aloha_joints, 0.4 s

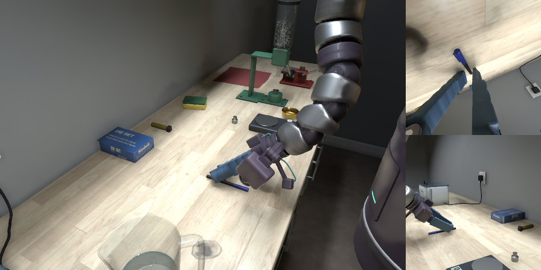R joints 28 29 17 34 -48 -24 -26, 492 -62 26, 74 14 -65, 3 97 25, 19. Torso joints 474. Camera 233 505 542, 40 -75 -53, -88 -47 0
[0.482, 0.502, 0.302, 0.600, -0.838, -0.412, -0.462, 0.16, 0.474]

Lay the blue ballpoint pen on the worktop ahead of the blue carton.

[0.470, 0.507, 0.304, 0.596, -0.840, -0.413, -0.451, 0.16, 0.474]
